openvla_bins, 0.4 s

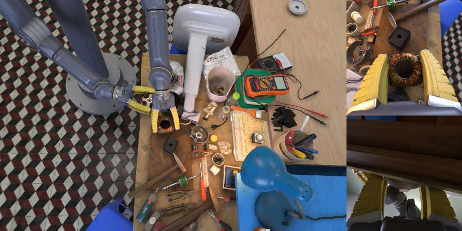R -99 -64 1017, 97 25 8, 20 -91 37, 78. L -33 58 947, 7 93 37, -98 13 -13, 76. Camera 952, 7 -36 -93

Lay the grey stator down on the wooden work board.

128 128 127 128 127 128 210 128 129 130 128 129 128 226
